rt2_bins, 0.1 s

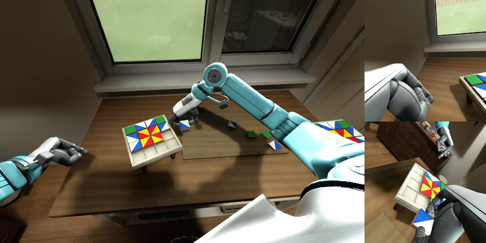R 472 -217 915, -1 -2 -100, 28 96 -2, 21, tips 17 22 107, 17 70 108, 6 45 62. L 503 127 938, 13 -54 -83, -98 -18 -4, 0, tips 21 -44 80, 18 -47 124, 6 -43 74. Base. Head -28 47. Camera 148 -37 1337, 60 -32 -73, -47 -88 0

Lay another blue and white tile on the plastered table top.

0 129 142 126 127 128 142 241 128 128 128 128 128 128 128 128 128 128 128 128 128 128 128 255 128 128 128 128 128 128 128 128 128 128 128 128 128 128
